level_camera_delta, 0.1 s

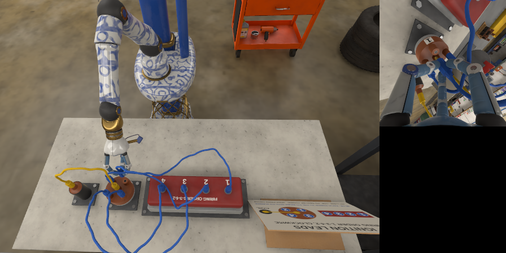R -299 829 310, 0 81 -59, -1 -59 -81, 17, tips 0 -15 145, 16 7 145, -15 7 145. Base. Camera 1014, -3 85 52, 100 3 0

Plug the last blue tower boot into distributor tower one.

R500506491496502498484t500511494i481491490m518491490
